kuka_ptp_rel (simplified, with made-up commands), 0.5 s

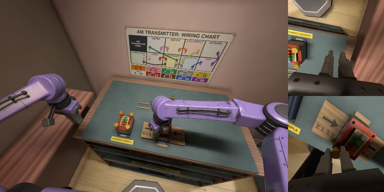R joints 91 31 82 117 -63 -99 -100, 386 -42 110, 0 0 -100, 60 -80 0, 23. L joints 135 90 53 131 -44 -119 76, 370 339 202, 0 0 -100, 10 100 0, 17. Torso joints 764. Base. Head 5 48. Camera 128 7 663, 67 6 -74, 9 -100 0

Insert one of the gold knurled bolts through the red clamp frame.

R: PTP_REL {A1 8.12, A2 -1.67, A3 -7.55, A4 0.26, A5 1.06, A6 8.32, A7 57.24}
R: GRIP(0.0)
L: PTP_REL {A1 0.02, A2 -0.02, A3 0.02, A4 -0.01, A5 0.06, A6 -0.04, A7 0.04}
